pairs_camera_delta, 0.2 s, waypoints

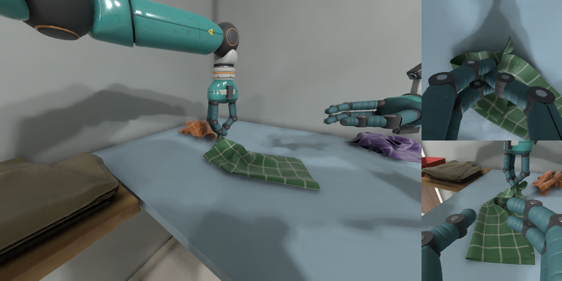R 273 -47 296, -97 9 22, 17 -36 91, 35, tips 0 -27 145, 12 25 147, -12 25 147. L 35 -28 433, 1 93 37, 92 -16 37, 0, tips 0 0 141, 12 -4 146, -12 4 142. Base. Head 10 22. Camera 173, 0 -93 -38

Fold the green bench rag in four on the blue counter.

R: position x=-3 y=+0 z=+1 rotation rx=-0.1 ry=-0.2 rz=+0.4 grip=+1 thumb thumb_x=+0 thumb_y=+0 thumb_z=+0 index index_x=+0 index_y=+0 index_z=+0 middle middle_x=+0 middle_y=+0 middle_z=+0 | L: position x=+1 y=-18 z=-11 thumb thumb_x=+0 thumb_y=-19 thumb_z=-13 index index_x=+0 index_y=+21 index_z=-12 middle middle_x=+0 middle_y=+11 middle_z=-7
